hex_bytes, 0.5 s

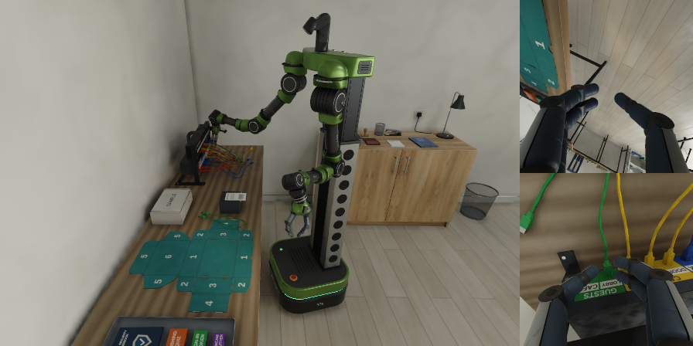R -348 806 2011, -15 98 -12, -5 -12 -99, 22, tips 0 -20 145, 12 19 147, -12 20 147. L 151 825 995, -24 88 -41, 93 33 16, 22, tips 0 20 146, 12 -19 147, -12 -19 147. Base. Camera 1706, 0 46 89, 100 1 0

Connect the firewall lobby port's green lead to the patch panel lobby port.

97B76975D8BD826C69D30800800800800800800800800800800800800800800800D3A800800800800800800800800800800800800
